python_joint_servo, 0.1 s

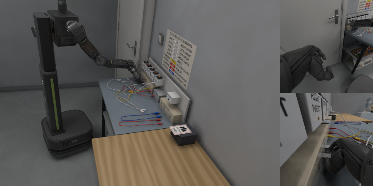R joints 31 2 5 49 -58 -69 141, 603 -392 19, 59 -33 -74, -44 -90 4, 3, tips 8 30 89, 14 53 94, 6 38 52, -8 37 47, -19 35 43. L joints -49 39 44 131 93 -69 -8, 271 318 180, -13 -51 -85, -97 26 0, 15, tips 14 -20 90, 14 -58 91, 6 -37 62, -8 -34 56, -18 -33 50. Torso joints 780. Base. Camera -400 -1719 843, 52 70 -49, 83 -54 10
right.servo_j([0.544, 0.028, 0.092, 0.860, -1.009, -1.200, 2.465])
right.gripper.move(0.003)
right.move_thumb(0.008, 0.030, 0.089)
right.move_index(0.014, 0.053, 0.094)
right.move_middle(0.006, 0.038, 0.052)
right.move_ring(-0.008, 0.037, 0.047)
right.move_little(-0.019, 0.035, 0.043)
left.servo_j([-0.848, 0.677, 0.773, 2.292, 1.626, -1.197, -0.144])
left.gripper.move(0.015)
left.move_thumb(0.014, -0.020, 0.090)
left.move_index(0.014, -0.058, 0.091)
left.move_middle(0.006, -0.037, 0.062)
left.move_ring(-0.008, -0.034, 0.056)
left.move_little(-0.018, -0.033, 0.050)
torso.move(0.780)
base.move(0.000, 0.000, 0.000)

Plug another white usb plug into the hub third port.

right.servo_j([0.456, 0.043, 0.088, 1.002, -0.958, -1.133, 2.354])
right.gripper.move(0.000)
right.move_thumb(0.019, 0.055, 0.070)
right.move_index(0.022, 0.023, 0.068)
right.move_middle(0.006, 0.038, 0.053)
right.move_little(-0.018, 0.035, 0.043)
left.servo_j([-0.848, 0.678, 0.772, 2.292, 1.625, -1.196, -0.143])
left.move_thumb(0.015, -0.020, 0.090)
left.move_index(0.014, -0.059, 0.092)
left.move_middle(0.006, -0.037, 0.061)
